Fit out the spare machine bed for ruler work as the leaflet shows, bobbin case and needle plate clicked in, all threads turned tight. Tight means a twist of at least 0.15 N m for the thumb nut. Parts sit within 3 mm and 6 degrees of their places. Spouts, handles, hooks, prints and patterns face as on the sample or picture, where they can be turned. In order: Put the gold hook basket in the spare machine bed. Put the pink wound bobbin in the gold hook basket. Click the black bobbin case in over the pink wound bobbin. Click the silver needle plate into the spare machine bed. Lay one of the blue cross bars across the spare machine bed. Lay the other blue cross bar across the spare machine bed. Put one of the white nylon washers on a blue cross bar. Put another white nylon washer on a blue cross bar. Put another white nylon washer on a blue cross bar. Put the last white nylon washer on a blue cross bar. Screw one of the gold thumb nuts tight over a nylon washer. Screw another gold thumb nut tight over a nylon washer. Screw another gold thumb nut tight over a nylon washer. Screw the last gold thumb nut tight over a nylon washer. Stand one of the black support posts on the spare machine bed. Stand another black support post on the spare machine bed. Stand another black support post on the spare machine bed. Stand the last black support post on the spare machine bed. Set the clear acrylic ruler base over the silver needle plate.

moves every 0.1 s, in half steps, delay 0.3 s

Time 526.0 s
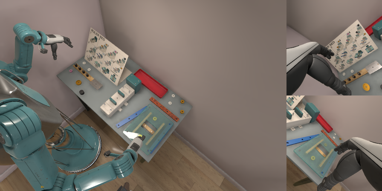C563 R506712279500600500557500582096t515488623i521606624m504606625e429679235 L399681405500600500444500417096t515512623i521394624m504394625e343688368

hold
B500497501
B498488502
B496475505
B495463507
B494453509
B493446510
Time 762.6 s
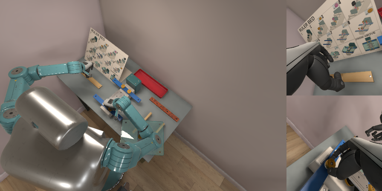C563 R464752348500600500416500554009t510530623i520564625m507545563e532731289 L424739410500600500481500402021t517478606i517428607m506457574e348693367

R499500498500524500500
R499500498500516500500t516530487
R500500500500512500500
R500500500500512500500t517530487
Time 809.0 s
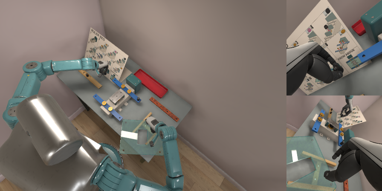C563 R529734313500600500452500587025t515519624i515575626m506543574e551703224 L453744413500600500449500414006t516469624i516441625m507456563e371691376

L522518488
L510510495
hold
hold
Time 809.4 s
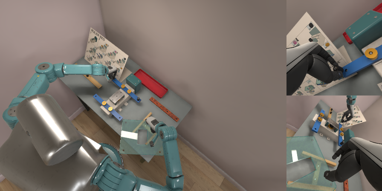C563 R529734313500600500452500587025t515519624i515575626m506543574e551703224 L465747408500600500449500414006t516469624i516441625m507456563e379693376

hold
L499502501
L499506504501500501500
L499510504
L500512500
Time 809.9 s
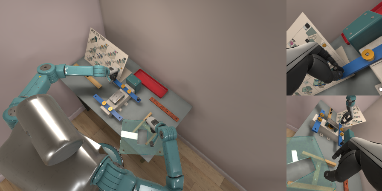C563 R529734313500600500452500587025t515519624i515575626m506543574e551703224 L466748407500600500449500414006t516469624i516441625m507456563e380694375

L500512500
L500510500
L500510500
L500512500
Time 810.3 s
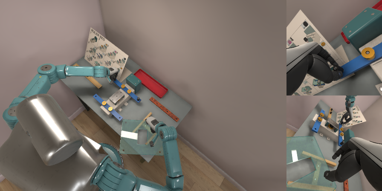C563 R529734313500600500452500587025t515519624i515575626m506543574e551703224 L466751407500600500449500414006t516469624i516441625m507456563e381695375

hold
hold
L500500500
hold
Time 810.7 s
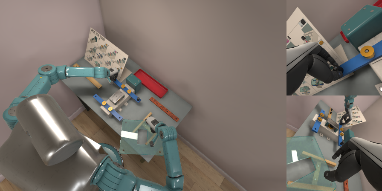C563 R529734312500600500452500587025t515519624i515575626m506543574e551703224 L466752408500600500449500414006t516469624i516441625m507456563e381696375

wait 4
Lt500494498i501506498
Lt501500500i500501500
Lt500501500i500499500
Lt500501500i500498500
Lt500502500i500498500
Lt500503500i500497500
Lt500506500i500492500m500500502
Lt500504500m500501507
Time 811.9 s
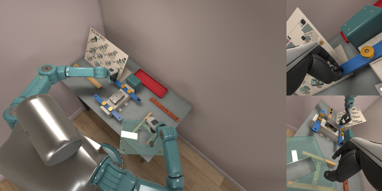C563 R529734313500600500452500587025t515519624i515575626m506543574e551703224 L466752408500600500449500414010t516472624i516439625m507456563e381696375

Li499494500m499501509
hold
L500492500m500500502
L500476500m500500502
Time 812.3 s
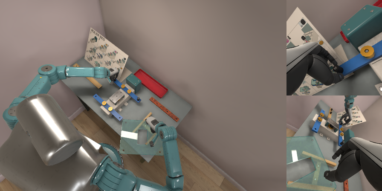C563 R529734313500600500452500587025t515519624i515575626m506543574e551703224 L466752408500600500449500414017t515476624i516432625m507457568e381696375

L493464502
L482466505500502500500
L460480515500504500500m500499501
L434498521500506500500m500499501
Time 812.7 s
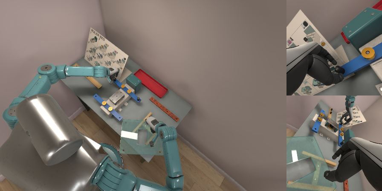C563 R529734313500600500452500587025t515519624i515575626m506543574e551703224 L466749407500600500449500414018t515477624i515430625m506457572e381695375

L413514527500508500500
L402522530500508500500
L398526532500508500500e413490483
L398530532499508501500e418486480
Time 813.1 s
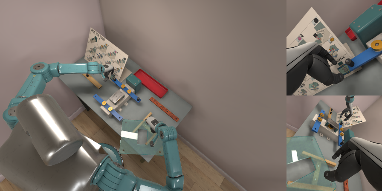C563 R529734313500600500452500587025t515519624i515575626m506543574e551703224 L455746411500600501446500416019t515477624i515430625m506457574e372693375

L398530532499508501500
L399532530500508500500
L405532530500508500500
L412530528500508500500
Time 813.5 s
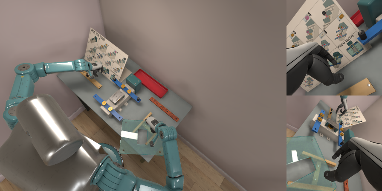C563 R529734313500600500452500587025t515519624i515575626m506543574e551703224 L434752417499600500441500419019t515477624i515430625m506456574e354691372

L426524525500506500500
L444518517500504500500
L464512510500504500500
hold
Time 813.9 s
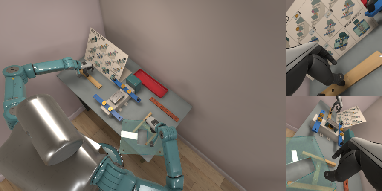C563 R529734313500600500452500587025t515519624i515575626m506543574e551703224 L415758423500600501436500423019t515477624i515430625m506456574e342690366

hold
hold
hold
hold
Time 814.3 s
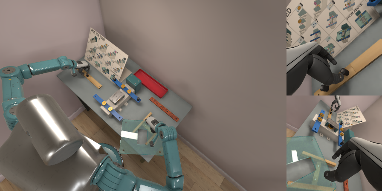C563 R529734313500600500452500587025t515519624i515575626m506543574e551703224 L408760425500600501435500424019t515477624i515430625m506456574e338690364

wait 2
L500522500
L500542500499498499500
L500546500
L500536500
L499522499
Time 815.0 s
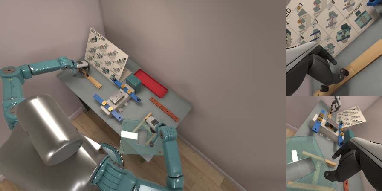C563 R529734312500600500452500587025t515519624i515575626m506543574e551703224 L408762425500600501435500424019t515477624i515430625m506456574e339690364

hold
hold
hold
hold
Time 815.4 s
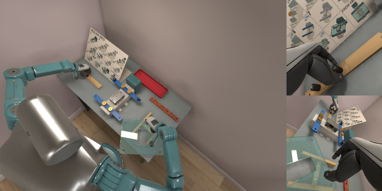C563 R529734313500600500452500587025t515519624i515575626m506543574e551703224 L408769425500600500435500424019t515477624i515430625m506456574e341694365

hold
L499500501
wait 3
Lt500496500i500505500
hold
Li500505500
Lt499497500i500505500
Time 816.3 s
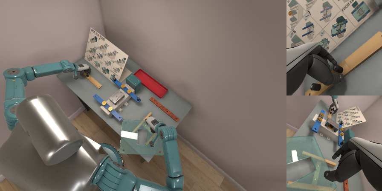C563 R529734313500600500452500587025t515519624i515575626m506543574e551703224 L408769425500600500435500424019t515477624i515430625m506456574e340694365

Lt499497500i500505500
Lt500497500i501506500
Lt500497500i500506500
Lt500497500i500504500
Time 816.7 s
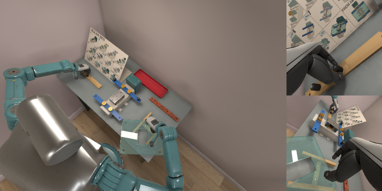C563 R529734313500600500452500587025t515519624i515575626m506543574e551703224 L408769425500600500435500424011t515472624i515436626m506456574e341694365

Li501504498
Lt501493498i501508497m500500497
Lt501489497i502511496
Lm500500497
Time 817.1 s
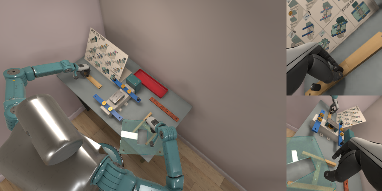C563 R529734313500600500452500587025t515519624i515575626m506543574e551703224 L408769425500600500435500424008t515470624i515440626m506456574e341694365

L500490500t501488497i502512496m500500497
L500474500m500500497e494480503
L504454493m500500497e489474501
L516436479500502500500t502487496i502512496m500500497
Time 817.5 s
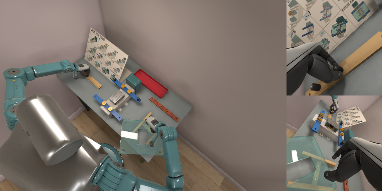C563 R529734313500600500452500587025t515519624i515575626m506543574e551703224 L408769425500600500435500424006t515470624i516441625m506456571e341694365

L534432460500504500500m500500497
L548436441499506501500m500500497
L558444428i502513496m500500497
L561452421500504500500
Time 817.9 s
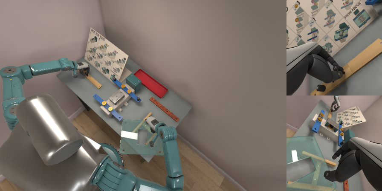C563 R529734313500600500452500587025t515519624i515575626m506543574e551703224 L410759422500600500435500424006t515469624i516441625m506456567e337688364

L566460416500504500500m500499498
L566466416500506500500
L568470416500506500500e535502521
L567474415
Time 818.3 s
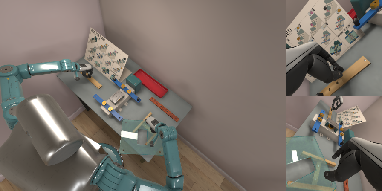C563 R529734312500600500452500587025t515519624i515575626m506543574e551703224 L421748409500600500432500426006t515469624i516441626m507456564e338687365

L568478413500504500500
L568480413500506500500
L568482413499506501500
L568484413497506500500e586514522
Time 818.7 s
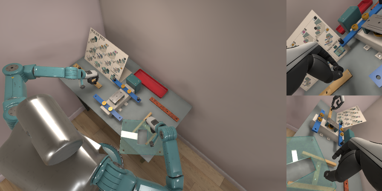C563 R529734313500600500452500587025t515519624i515575626m506543574e551703224 L435742391500600501430500428006t515469624i516441626m507455563e345688369

L570488412e593514520
L570492412500504500500e601516514
L570496412500506500500e606520505
L570500412500506500500e610520495
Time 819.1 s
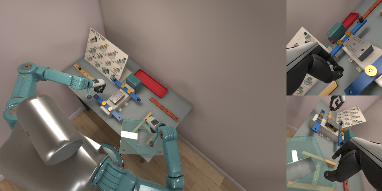C563 R529734313500600500452500587025t515519624i515575626m506543574e551703224 L451738371500600500427500432006t515469624i516441626m507455563e365692375

L570506412500504500500e610522486
L568512413500504500500e608522477
L563522419500504500500e596524469
L555534428500504500500e579528467
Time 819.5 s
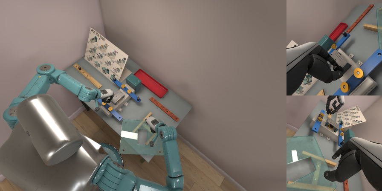C563 R529734313500600500452500587025t515519624i515575626m506543574e551703224 L464737354499600500425500434006t515469624i516441626m507455563e382696375

L540542447500504500500e552528469
L523544472e523526481
L509534490499502499500e504518490
hold
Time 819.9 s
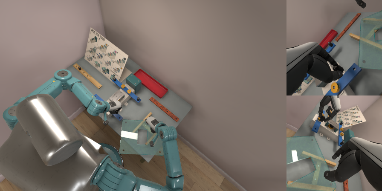C563 R529734312500600500452500587025t515519624i515575626m506543574e551703224 L477741337499600500423499436006t515469624i516441626m507455563e403701369

L500504500
hold
hold
hold
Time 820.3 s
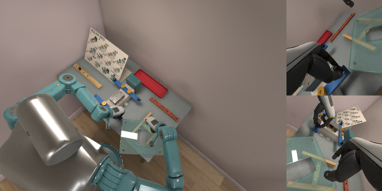C563 R529734313500600500452500587025t515519624i515575626m506543574e551703224 L481748333499600500422499437006t515469624i516441626m507455563e406704366

L500504503501500499500
L502508504
L502510504
L501510501
L500512500
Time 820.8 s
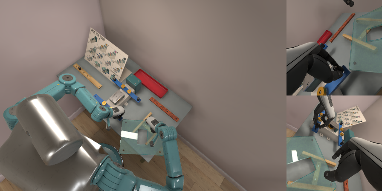C563 R529734312500600500452500587025t515519624i515575626m506543574e551703224 L481749333500600500422500437006t515469624i516441626m507455563e406705366

L500512500
L500512500
L500508500
L500504500t500488496i502513495m500500499
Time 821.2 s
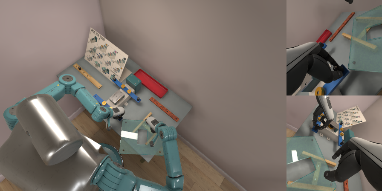C563 R529734312500600500452500587025t515519624i515575626m506543574e551703224 L481751334500600501422500437006t515469624i516441626m507455563e405706366

hold
hold
hold
Lt501491498i502509497
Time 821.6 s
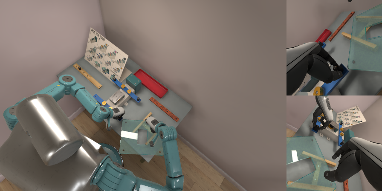C563 R529734313500600500452500587025t515519624i515575626m506543574e551703224 L481752334500600501422500437006t515469624i516441625m507455563e405706365

Lt500497499i500503499
Lt500501500i500499500
Lt500501500
Lt500502500i500499500
Lt500502500i500498500
Lt500506500i499493500m500500502
Lt501507500i500491500
L500500500t501504501m500501507
Lt501500501m500502508
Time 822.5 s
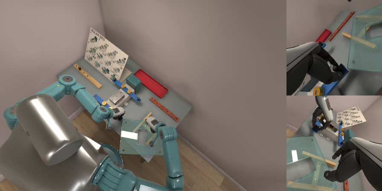C563 R529734313500600500452500587025t515519624i515575626m506543574e551703224 L481753334500600500422500437010t514472624i516439626m507455562e405707365

L500498500t500499500m500501508
L500484500
L499466501
L492458509500498500500m500500502
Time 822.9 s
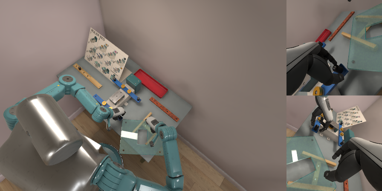C563 R529734313500600500452500587025t515519624i515575626m506543574e551703224 L481753334500600500422500437019t515477625i516430626m507456569e405707365

L483460522
L464468546500498500500e455472529
L446480565500496500500e426472533
L436488577e405476530
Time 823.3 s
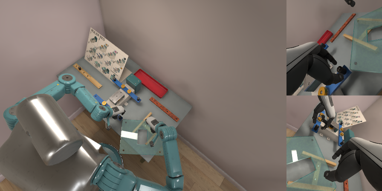C563 R529734312500600500452500587025t515519624i515575626m506543574e551703224 L480747334500600500422500437018t515476624i516430626m507456573e405704366

L430494580500496500500e395478523
L429498584500496500500
L430500585500496500500
L429504584499496501500
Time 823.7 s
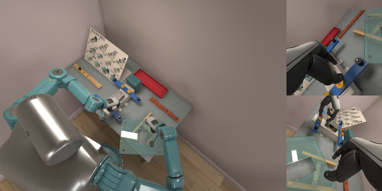C563 R529734313500600500452500587025t515519624i515575626m506543574e551703224 L470742347500600500424501435018t515476624i516430626m507456574e391699373

L430504582500496500500
L430506582500496500500e407472486
L430508582501496501500e416470483
L429508584501496501500
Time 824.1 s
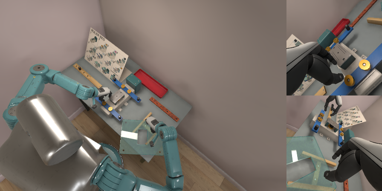C563 R529734313500600500452500587025t515519624i515575626m506543574e551703224 L453742367500600500426500433018t515476624i516430626m507456574e362694373

L430510582500496500500
L430512582500496500500
L430512582500496500500
L429512584500494500500
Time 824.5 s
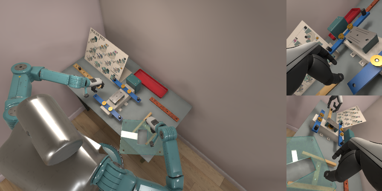C563 R529734313500600500452500587025t515519624i515575626m506543574e551703224 L440743382500600501428500431018t515476624i516430626m507456574e349689370

L430514582
L430516582500496500500
L432516584500496500500
L430518582500496500500e491490495
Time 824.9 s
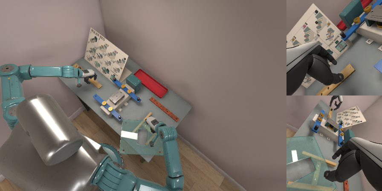C563 R529734313500600500452500587025t515519624i515575626m506543574e551703224 L425746400500600500430500429018t515476624i516430626m507456574e338686365

L432520581501496501500e497490500
L432522581501496501500
L433526580500496500500
L438528574500496500500
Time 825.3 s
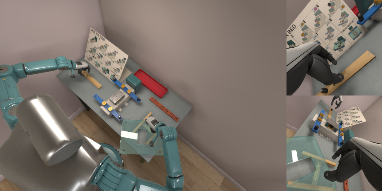C563 R529734313500600500452500587025t515519624i515575626m506543574e551703224 L411750417500600500432500427018t515476624i516430626m507456574e334684362

L446530565501496501500
L461532546
L476528529
L488518513
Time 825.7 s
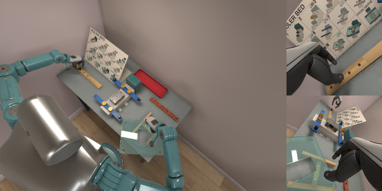C563 R529734313500600500452500587025t515519624i515575626m506543574e551703224 L395756435500600499434500425018t515476624i516430626m507456574e337686364

hold
hold
hold
L500522500500498500500
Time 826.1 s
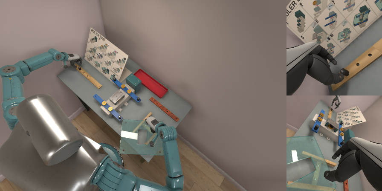C563 R529734313500600500452500587025t515519624i515575626m506543574e551703224 L391760441500600500435500424018t515476624i516430626m507456574e339688365

L499542499
L499546499
L501534499
L500518500
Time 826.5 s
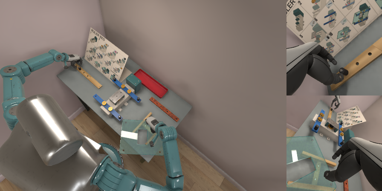C563 R529734312500600500452500587025t515519624i515575626m506543574e551703224 L390765441500600500436500424018t515476624i516430626m507456574e340690366

hold
L501500501
hold
hold
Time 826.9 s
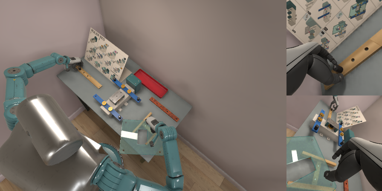C563 R529734313500600500452500587025t515519624i515575626m506543574e551703224 L390769441500600500436500424018t515476624i516430626m507456574e342693366

L500500500
Lt500498500i499503500
Lt500496500i499505500
Li500505500
Lt500496500i500506500
Lt500496500i501506500
Li501506500
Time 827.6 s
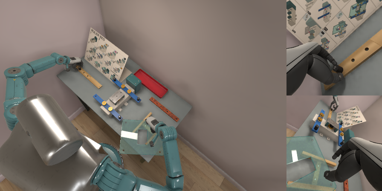C563 R529734313500600500452500587025t515519624i515575626m506543574e551703224 L391769441500600500435500424013t515473624i515434626m507456574e342693366

Lt500497500i501506500
Lt500501500i500502499
Lt500495499i500506498m500500499
Lt501490497i501510496m500500497
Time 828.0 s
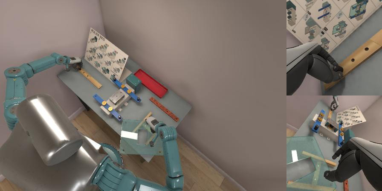C563 R529734313500600500452500587025t515519624i515575626m506543574e551703224 L391769441500600500435500424008t515470624i516439626m507456575e342693366

L500498500t501486496i502512496
L500484500m500500497
L501468499i502512496m500500497
L509462484m500500497
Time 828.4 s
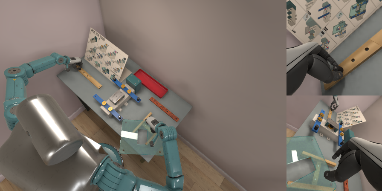C563 R529734313500600500452500587025t515519624i515575626m506543574e551703224 L391769441500600500435500424006t515470624i516441625m507456573e342693366

L520464467m500500497
L536466446
L546468429m500500497
L554468417
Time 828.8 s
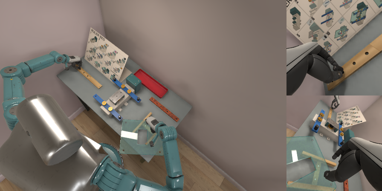C563 R529734313500600500452500587025t515519624i515575626m506543574e551703224 L392763438500600500435500424006t515469624i516441625m507456569e339690365

L555470413499502499500m500500497e480484487
L555474413e488488492
L555476413m500500497e493492496
L557478411
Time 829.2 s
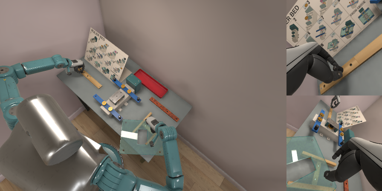C563 R529734313500600500452500587025t515519624i515575626m506543574e551703224 L403755421500600501435500424006t515469624i516441625m507456566e332685361

L558478412
L558478412
L557482411
L557484411
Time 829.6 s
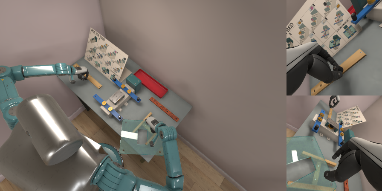C563 R529734313500600500452500587025t515519624i515575626m506543574e551703224 L414751405500600500435500424006t515469624i516441625m507456563e331684361

L557486411
L553490418
L546496428500502500500e546518523
L533506449
